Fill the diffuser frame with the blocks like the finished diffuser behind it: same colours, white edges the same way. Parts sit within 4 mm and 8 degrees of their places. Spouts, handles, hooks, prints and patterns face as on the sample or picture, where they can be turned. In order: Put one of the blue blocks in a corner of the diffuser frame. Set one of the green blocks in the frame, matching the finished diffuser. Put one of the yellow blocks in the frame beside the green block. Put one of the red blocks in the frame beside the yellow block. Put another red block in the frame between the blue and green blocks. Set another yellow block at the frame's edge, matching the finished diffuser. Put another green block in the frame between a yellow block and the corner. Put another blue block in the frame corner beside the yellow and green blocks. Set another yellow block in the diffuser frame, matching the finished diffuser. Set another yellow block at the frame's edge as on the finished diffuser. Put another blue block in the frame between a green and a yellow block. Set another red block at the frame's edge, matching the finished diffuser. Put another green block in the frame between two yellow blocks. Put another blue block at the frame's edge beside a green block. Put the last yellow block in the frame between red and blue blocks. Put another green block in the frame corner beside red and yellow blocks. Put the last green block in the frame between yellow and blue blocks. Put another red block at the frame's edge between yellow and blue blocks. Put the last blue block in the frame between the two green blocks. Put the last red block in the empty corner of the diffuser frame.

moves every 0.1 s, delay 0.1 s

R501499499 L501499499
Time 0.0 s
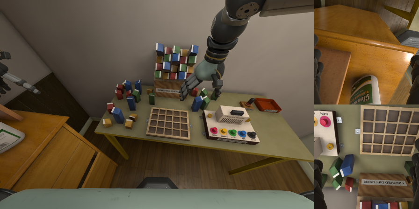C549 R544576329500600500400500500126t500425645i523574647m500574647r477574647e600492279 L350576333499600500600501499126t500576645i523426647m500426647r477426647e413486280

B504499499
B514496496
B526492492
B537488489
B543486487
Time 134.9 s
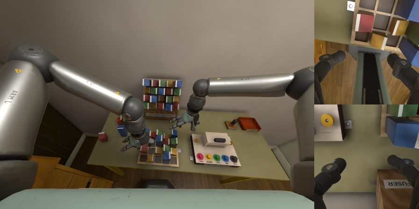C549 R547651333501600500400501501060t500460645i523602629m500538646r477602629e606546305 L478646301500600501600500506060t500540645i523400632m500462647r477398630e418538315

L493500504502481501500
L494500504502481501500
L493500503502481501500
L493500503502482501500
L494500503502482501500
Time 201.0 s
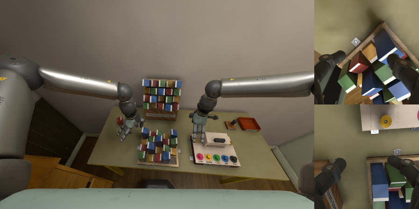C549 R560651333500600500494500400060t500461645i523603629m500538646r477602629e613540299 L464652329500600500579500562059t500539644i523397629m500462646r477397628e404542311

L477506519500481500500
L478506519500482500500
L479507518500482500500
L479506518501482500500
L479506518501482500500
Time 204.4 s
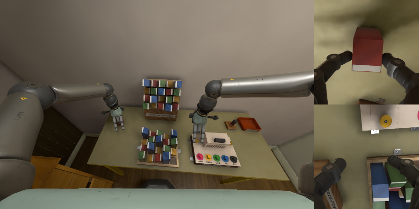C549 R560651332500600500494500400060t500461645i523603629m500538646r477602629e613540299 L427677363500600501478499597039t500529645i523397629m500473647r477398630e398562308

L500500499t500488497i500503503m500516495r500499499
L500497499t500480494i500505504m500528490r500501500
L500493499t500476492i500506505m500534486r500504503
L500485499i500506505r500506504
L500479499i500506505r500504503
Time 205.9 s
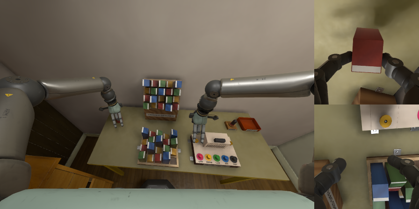C549 R560651332500600500494500400060t500461645i523603629m500538646r477602629e613540299 L427666363500600501477499597034t500527645i523412641m500475646r477412640e395556306

L528470478500502500500
L536470473500503500500
L539471472500503500500
L538473472499503500500e510485505
L539473471499504500500e513483506
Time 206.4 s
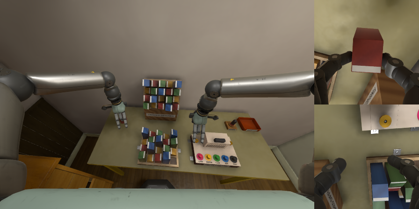C549 R560651332500600500494500400060t500461645i523603629m500538646r477602629e613540299 L442651352500600501482499598034t500527645i523413641m500475646r477412640e393548305

L538473471499504500500e516483507
L539473471500503500500e519477507
L540474470500503500500e523477508
L540477469499504500500e526483509
L542484468499504500500e533482510
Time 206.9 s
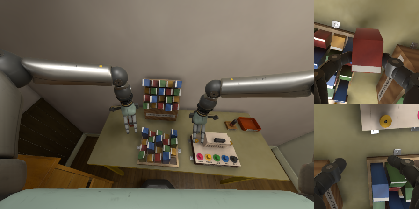C549 R560651333500600500494500400060t500461645i523603629m500538646r477602629e613540299 L463637337499600501488499599034t500527645i523413641m500475646r477412640e402536308

L542493468500503500500e536484510
L543497468500504500500
L543499468499504500500
L543500467499504500500
L543499467500504500500
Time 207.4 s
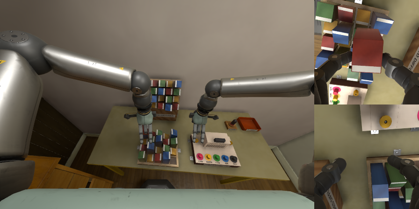C549 R560651333500600500494500400060t500461645i523603629m500538646r477602629e613540299 L487633320498600501496499600034t500527645i523413641m500475646r477412640e421530314

L544499467500504499500
L543499467500504499500
L542499467500504500500e548501500
L542500468500503500500e550500496
L539503470500503500500
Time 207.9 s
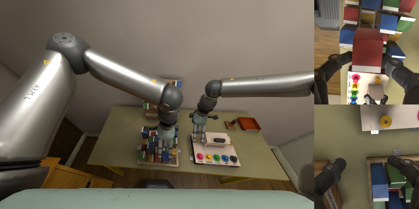C549 R560651333500600500494500400060t500461645i523603629m500538646r477602629e613540299 L511633302498600501503499600034t500527645i523413641m500475646r477412640e447532317

L534509473499503500500
L522523482499502499500
L511538490500501499500
L503548496
L499552499e509542501
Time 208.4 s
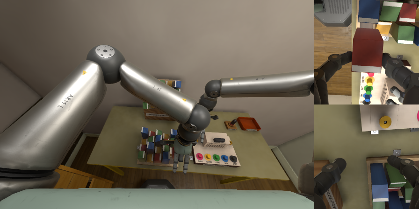C549 R559651333500600500494500400060t500461645i523603629m500538646r477602629e612540300 L527643291498600501507500600034t500527645i523413641m500475646r477412640e466539315

L499550499e506538501
L499545499e504538499
L499532499e499536499
L498519499e498524499
L498508499e498508500
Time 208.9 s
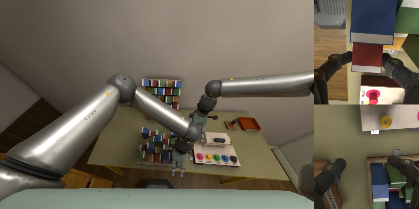C549 R559651333500600500494500400060t500461645i523603629m500538646r477602629e612540299 L527668291498600501508500600034t500527645i523413641m500475646r477412640e469560314

Le499504500
hold
hold
L500499500
L500500500501500500500
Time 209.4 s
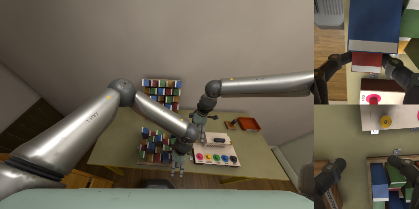C549 R559651333500600500494500400060t500461645i523603629m500538646r477602629e613540299 L527671291498600501508499600034t500527645i523413641m500475646r477412640e469563314

L500504500
L499508499
L499508499
L498507499e498511499
L499504499e497513499
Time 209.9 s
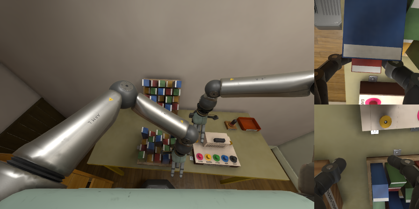C549 R559651333500600500494500400060t500461645i523603629m500538646r477602629e613540299 L527674291498600502508499600034t500527645i523413641m500475646r477412640e470565314

L499501499e496509500
L499500499e497506500
hold
L499499499
hold
hold
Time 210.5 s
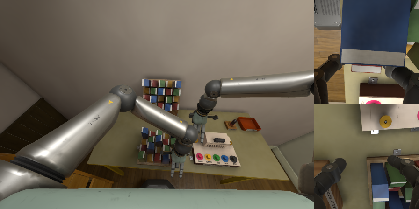C549 R559651333500600500494500400060t500461645i523603629m500538646r477602629e613540299 L527675291498600501508499600034t500527645i523413641m500475646r477412640e468569314

hold
hold
L498499499
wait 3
Lt500488497m500518495
L499499499500501500500t500501500m500501500
Lm500499500
Lt500501500
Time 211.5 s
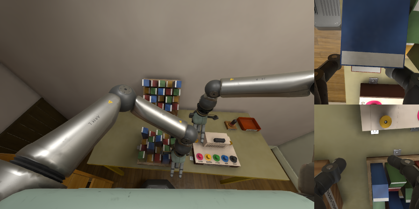C549 R559651333500600500494500400060t500461645i523603629m500538646r477602629e613540299 L527675291498600501508499600036t500528645i523413641m500474646r477412640e468569314

hold
Lt500501500m500500499
L499497499t500505500i500499499m500496500r500499499
L499495499t500510500i500492494m500491500r500493495
L499490499t500511500i500489492m500489501r500491493
L498484499500499500500t500508500i500490492m500492500r500492494
L494470501t500504500i500491493m500496500
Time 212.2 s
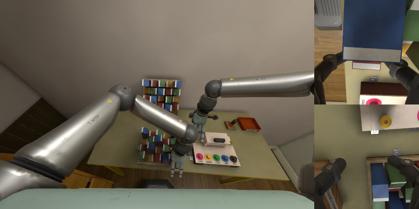C549 R559651333500600500494500400060t500461645i523603629m500538646r477602629e613540299 L527673291498600501509499600052t500536645i523407637m500466646r477408638e468568314

L488457502r500490492e485470508
L478456505i500496496e480457509
L467462507e468459509
L457474510i500499499r500496496e456473508
L451484512i500496496r500498498e449484506
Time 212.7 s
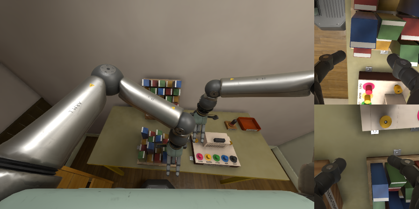C549 R559651333500600500494500400060t500461645i523603629m500538646r477602629e612540299 L517653294498600502508499600060t500540645i523400631m500462646r477400631e457551318

L448488513500500500500i500496496r500498498e443488503
L448490513r500496496e442489499
L449491512500500500500i500496496e444489494
L450491512i500496496e443489490
L449490513500500500500i500496496e440490485
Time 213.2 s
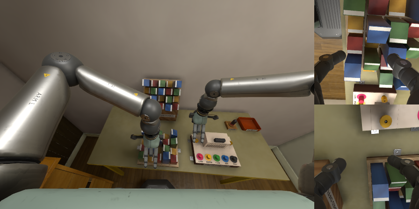C549 R560651333500600500494500400060t500461645i523603629m500538646r477602629e613540299 L490646301499600501508499600060t500540645i523401632m500462646r477400631e428543318

L449490513e442492480
L452491512500500500500e447493477
L457492510e455494477
L469494507
L481496504
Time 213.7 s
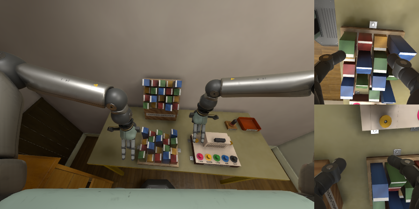C549 R560651333500600500494500400060t500461645i523603629m500538646r477602629e614540299 L464641308500600501508499600060t500540645i523401632m500462646r477400631e398538307

L492498501
hold
hold
hold
hold
